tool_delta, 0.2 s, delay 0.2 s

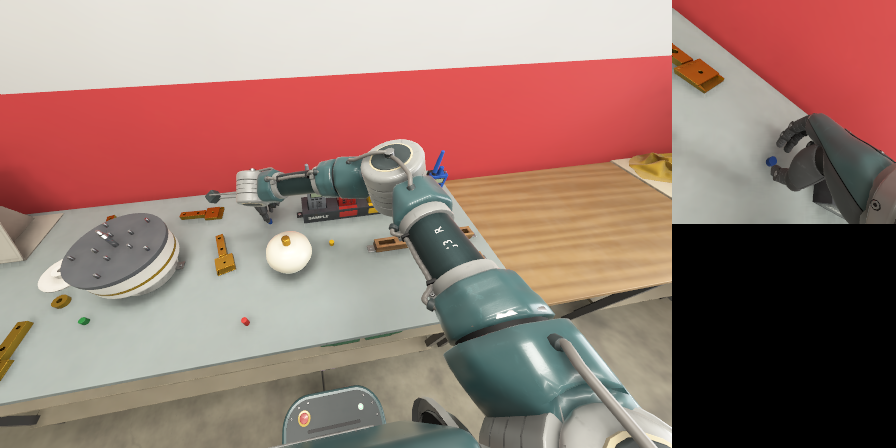R -221 537 488, 0 100 0, -15 0 99, 27, tips 15 26 124, 24 68 125, 6 68 125, -10 41 66, -22 39 60. Base. Head -9 50. Camera 1377, 0 77 64, 100 0 0

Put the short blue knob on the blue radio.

R500497521499500499501t500500500i500500500r500500500l500500500 B500500500
